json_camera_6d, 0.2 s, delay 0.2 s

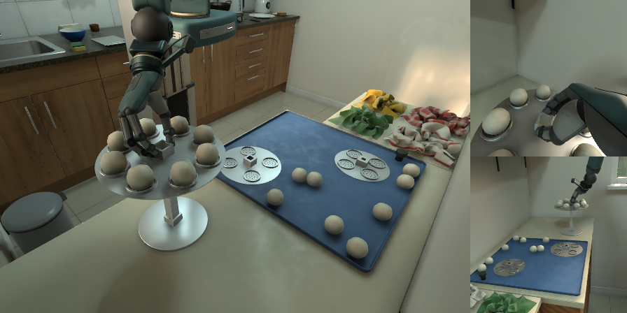R -139 -20 495, 38 88 28, -58 46 -67, 24, tips 14 26 124, 21 65 125, 4 66 125. Base. Camera 494, 3 -81 -59
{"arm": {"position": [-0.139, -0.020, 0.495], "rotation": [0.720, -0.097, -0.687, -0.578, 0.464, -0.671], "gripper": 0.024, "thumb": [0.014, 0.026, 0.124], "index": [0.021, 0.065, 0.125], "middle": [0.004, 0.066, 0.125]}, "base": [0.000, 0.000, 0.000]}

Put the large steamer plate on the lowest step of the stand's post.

{"arm": {"position": [-0.140, 0.004, 0.514], "rotation": [0.719, -0.099, -0.688, -0.577, 0.466, -0.671], "gripper": 0.010, "thumb": [0.017, 0.049, 0.116], "index": [0.020, 0.047, 0.120], "middle": [0.004, 0.057, 0.122]}, "base": [0.000, 0.000, 0.000]}
